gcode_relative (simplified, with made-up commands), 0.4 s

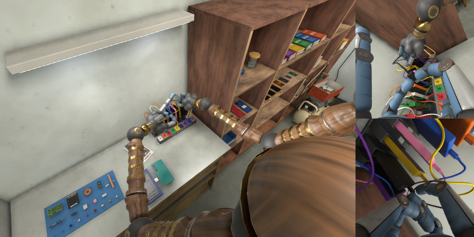R 897 -191 182, 87 2 -49, 49 2 87, 0, tips 0 33 117, 15 2 175, 0 -8 151, -16 2 175. L 742 8 288, 30 -90 -31, -95 -31 0, 10, tips 0 14 161, 129 0 171, 0 -16 161, -128 0 172. Base. Camera 138 368 1020, 55 -38 -74, -59 -81 -3

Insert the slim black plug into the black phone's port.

T1 M100 (index) -2.1 -0.3 0.9
T1 M100 (ring) -8.3 0.1 4.6
T2 G91 G1 X0.0 Y0.0 Z0.0 A0.0 B0.0 C0.0 S0.0
